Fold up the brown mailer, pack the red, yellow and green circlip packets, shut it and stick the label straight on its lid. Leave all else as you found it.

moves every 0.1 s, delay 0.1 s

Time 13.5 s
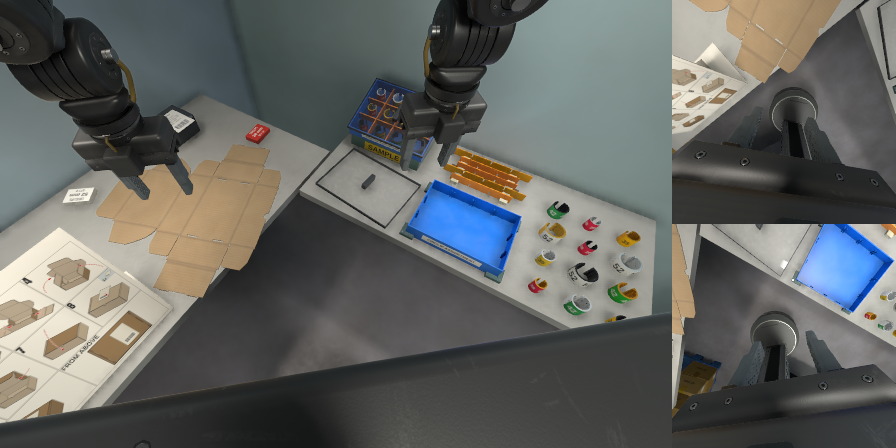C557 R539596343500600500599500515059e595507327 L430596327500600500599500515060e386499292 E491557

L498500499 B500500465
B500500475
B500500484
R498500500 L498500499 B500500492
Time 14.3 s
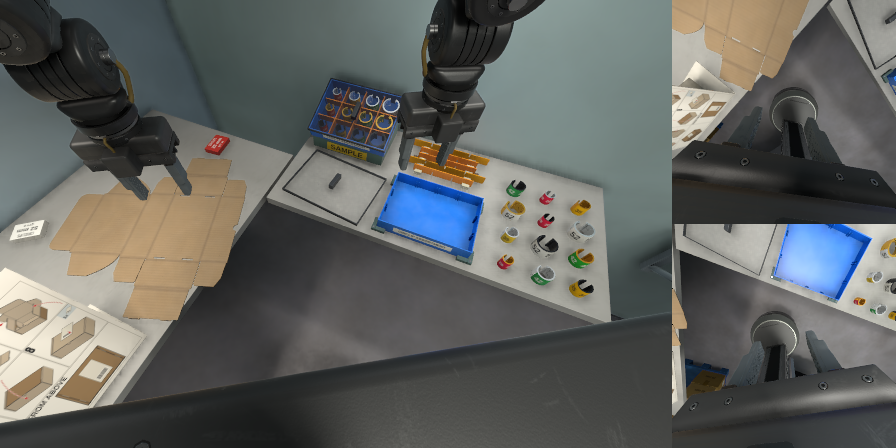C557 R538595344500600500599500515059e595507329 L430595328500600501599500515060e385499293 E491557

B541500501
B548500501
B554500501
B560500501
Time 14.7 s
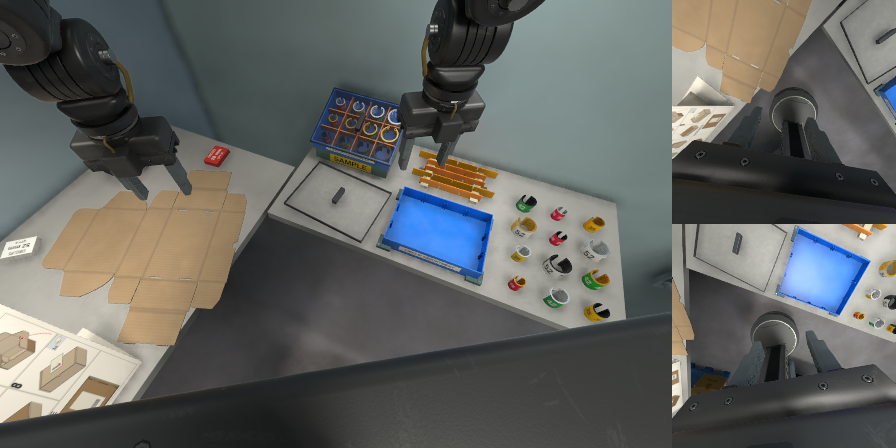C557 R538596344500600500599500515059e595507327 L430596327500600500599500515060e385499292 E491557

B563500501
B564500501
B565500501
B563500501
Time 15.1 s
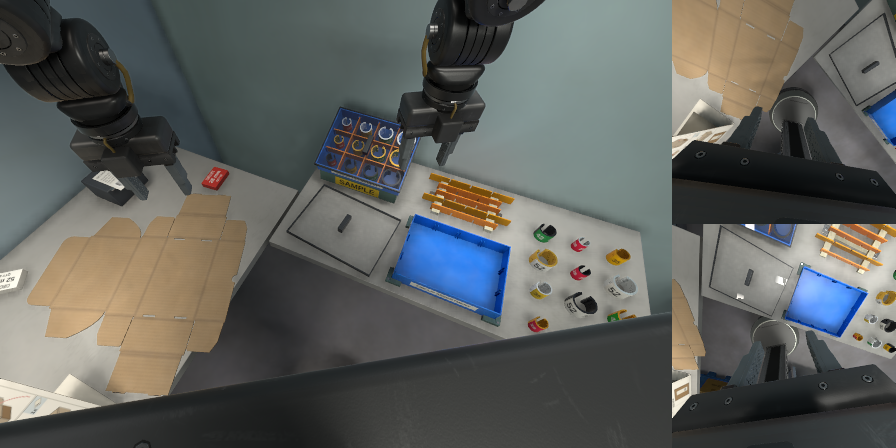C557 R538595344500600500599500515059e595507328 L430596327500600500599500515060e386499292 E491557

B559500501
B555500501
B549500501
B542500500
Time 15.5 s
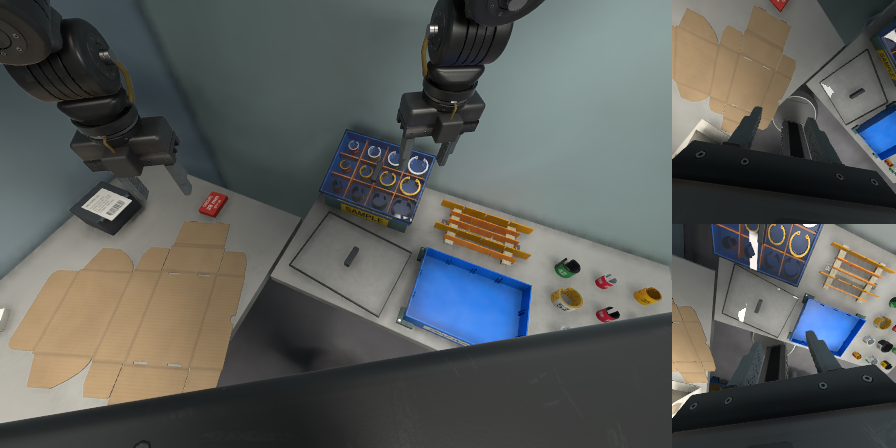C557 R538596344500600500599500515059e595507327 L430596327500600500599500515060e386499291 E491557

B534500500
B525500500
B514500500
B505500501
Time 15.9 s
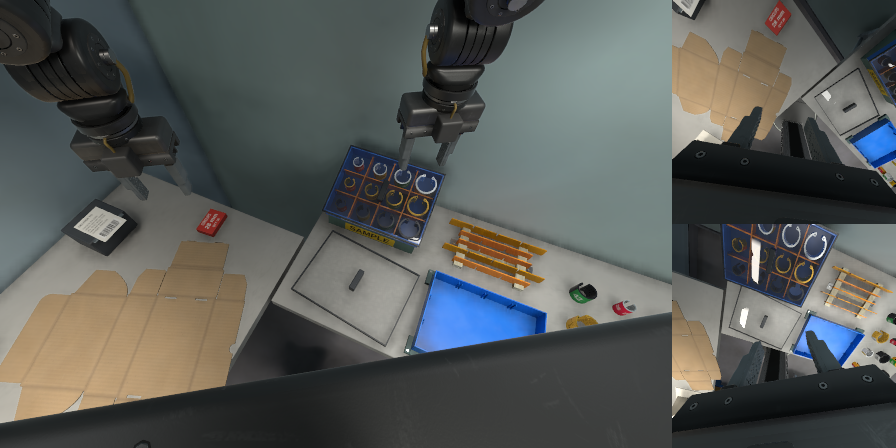C557 R539596343500600500599500515059e595507326 L430596327500600500599500515060e386499291 E491557

B500500507
B499500518
B500500529
B500500540
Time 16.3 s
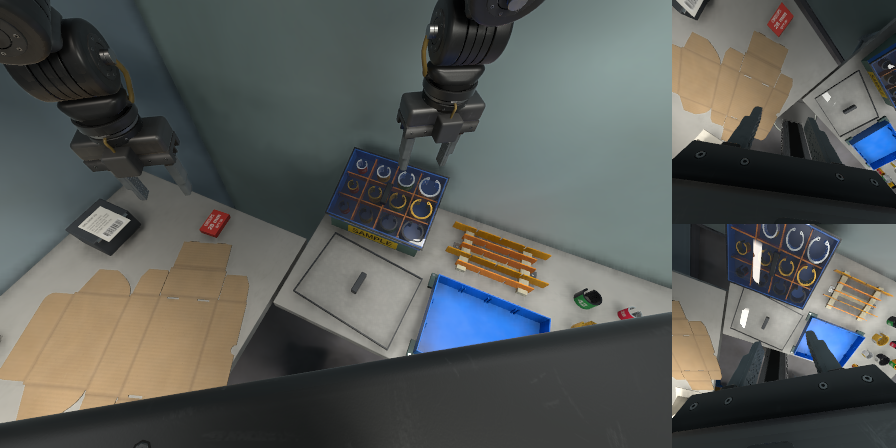C557 R538595344499600500599500515059e594507328 L430595327500600500599500515060e385499293 E491557

R497501502 L497502502 B500500549
R497500501 B500500557
B500500565
L499498497 B500500570
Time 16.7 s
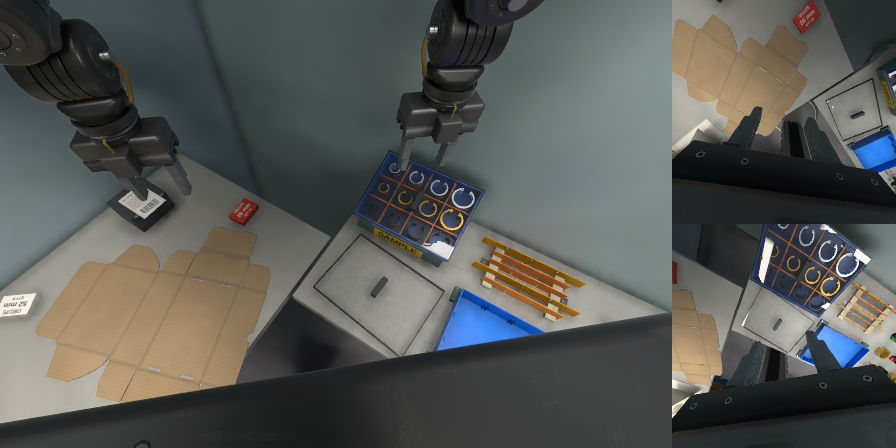C557 R538596344500600500599500515059e595507327 L430596327500600500599500515060e385499291 E491557

R499499498 L499499498500499500500 B500500573
B500500577
B500500578
B500500579
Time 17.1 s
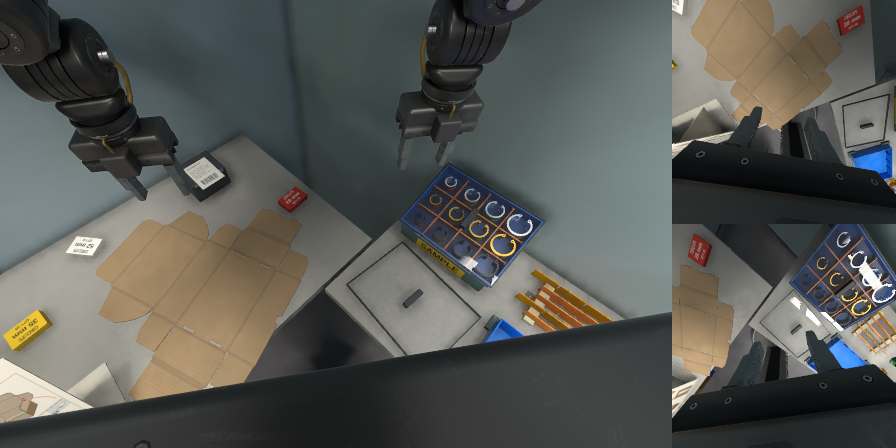C557 R538595344500600500599500515059e594507327 L429596327500600500599500516060e385499292 E491557

B500500576
B500500573
B500500566
B500500560
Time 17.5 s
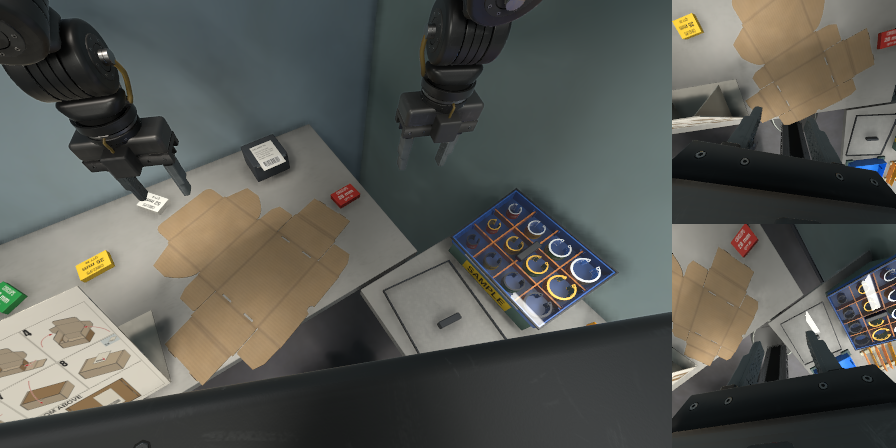C557 R538595344500600500599500515059e595507327 L429596327500600500599500516060e386499292 E491557

B500500552
R502500500 B500500544
B500500533
B500500524
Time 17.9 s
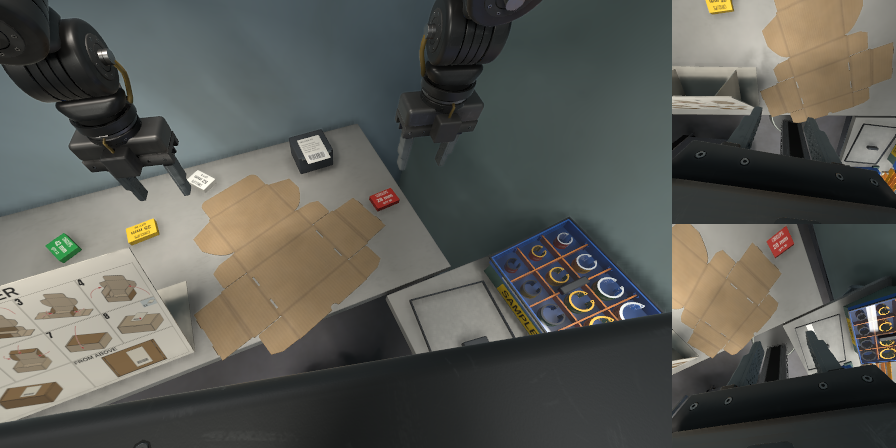C557 R538595344500600500599500515059e595507327 L430596327500600500599500516060e385499292 E491557

R502500500 L502499500 B500500513
R503500500 L503499501500501501500
hold
hold
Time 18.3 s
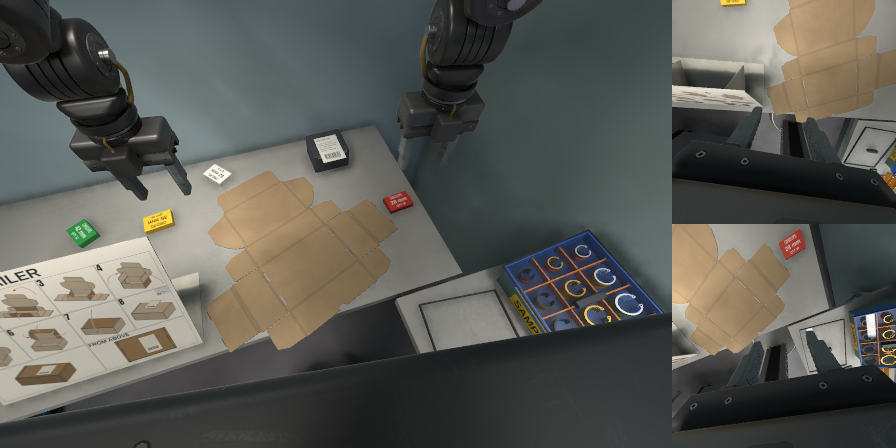C557 R539595344500600500599500515059e595507327 L430596327500600500599500515060e386499292 E491557

L500500500
hold
R498500499
hold
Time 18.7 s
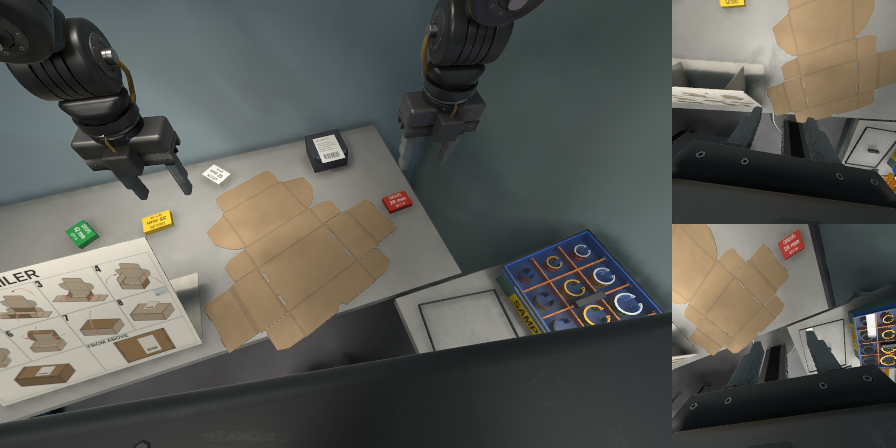C557 R538595344500600500599500515059e595507327 L430596327500600500599500515060e386499292 E491557

hold
hold
R497525500500498500500 L511520488500498500500
R493549499500495501500 L522540477500496500500
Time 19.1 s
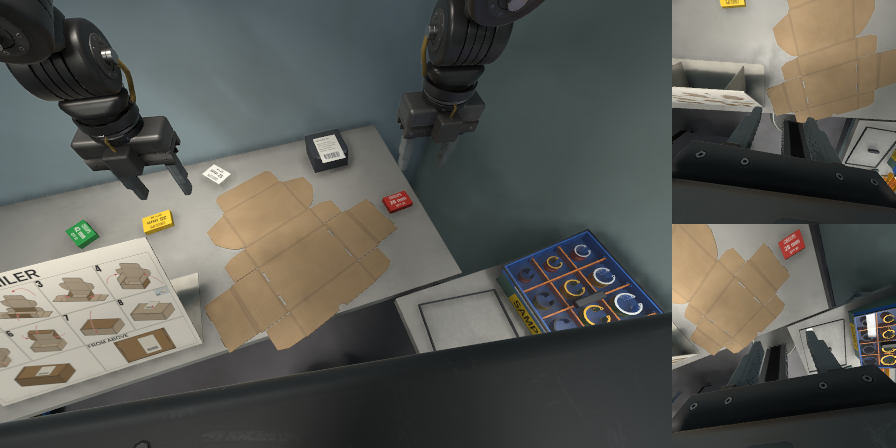C557 R538596344500600500599500515059e595507327 L430596327500600500599500515060e386499292 E491557

R491564500500490501500 L528552471500493499500
R491564501500486502500e488541518 L528552473500489498500e516532528
R491564500499484502500 L528553472500487498500
R491562498500484502500 L527552471501487498500
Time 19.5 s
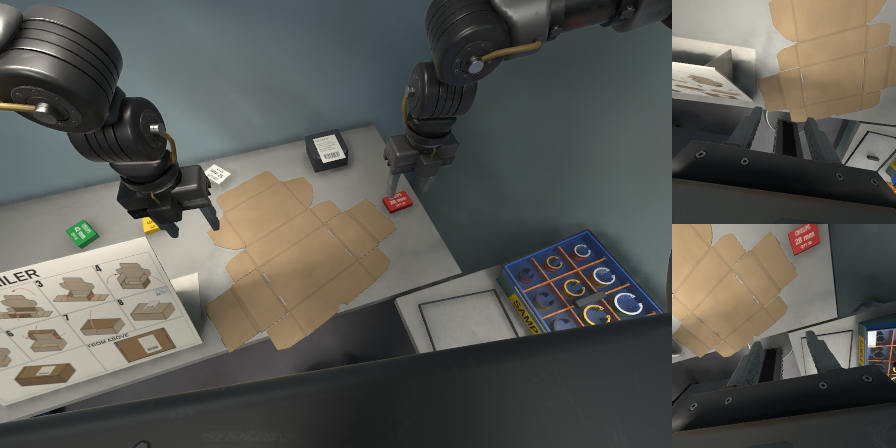C557 R535618343499600499596501527059e591522334 L440614317501600500597499524060e390510302 E491557

R492562498500485502500 L527552470501487498500
R492562498500485502500 L527551472501486498500
R492563499500484502500e485544506 L526553473501486498500e534551524
R493563500500485502500e484543504 L525554474501487498500e532560519
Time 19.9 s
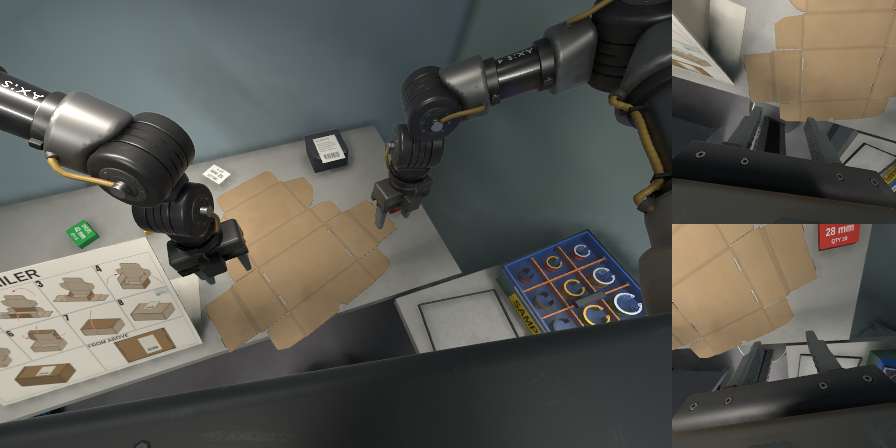C557 R532643343497600498588504547059e585541340 L451635306503600501591497542060e401528314 E491557

R494558500500488502500e487542501 L524554475501487499500e525571513
R496550499500492501500e494546498 L523554476501487499500e523571506
R497534499e498535496 L519551480501491499500e517566499
R499520499 L515546484501494499500e509559493
